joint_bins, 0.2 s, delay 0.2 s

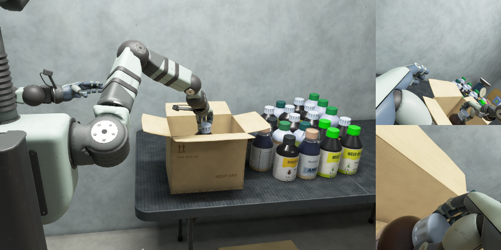R joints 128 8 -57 95 -36 12 13, 525 -543 244, 15 -8 -98, 85 -50 17, 45, tips 14 9 105, 18 65 105, 3 68 105, -10 65 102. L joints 85 29 103 112 15 15 -2, 466 -147 422, -25 -96 -9, -97 25 1, 81, tips 13 31 89, 17 -110 90, 3 -111 91, -11 -111 88. Torso joints 713. Camera -624 -305 729, 91 -14 -38, -15 -99 1

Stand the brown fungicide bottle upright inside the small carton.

124 129 130 128 130 132 128 94 127 128 128 128 128 128 128 128 128 128 128 128 128 128 128 128 128 128 128 255 128 128 128 128 128 128 128 128 128 128 128 128 127
